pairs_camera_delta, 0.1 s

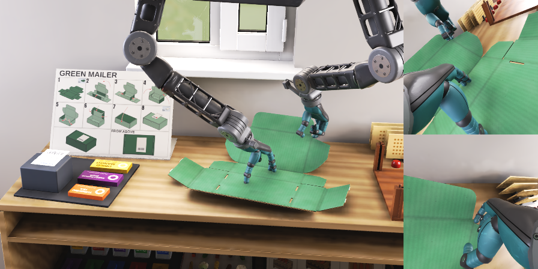R 351 15 2010, -25 95 18, 73 7 68, 31, tips 16 16 107, 16 80 107, 6 44 74, -10 40 66. L 185 125 1928, 3 91 41, -74 29 -61, 96, tips 15 15 121, 24 -106 124, 6 -106 126, -10 -40 66. Base. Camera 867, 1 -92 -38

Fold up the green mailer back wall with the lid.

R: position x=-10 y=+0 z=-17 rotation rx=-1.1 ry=-0.3 rz=+0.8 grip=-18 thumb thumb_x=-1 thumb_y=+0 thumb_z=+0 index index_x=+2 index_y=-14 index_z=-3 middle middle_x=+0 middle_y=+0 middle_z=-1 ring ring_x=+0 ring_y=+0 ring_z=+0 | L: position x=-7 y=+18 z=+4 rotation rx=-0.6 ry=-0.1 rz=+0.7 grip=-6 thumb thumb_x=+3 thumb_y=-7 thumb_z=+2 index index_x=+0 index_y=+0 index_z=+0 middle middle_x=+2 middle_y=+4 middle_z=+3 ring ring_x=+0 ring_y=+0 ring_z=+0 | base forward=+0 left=+0 turn_left=+0.0
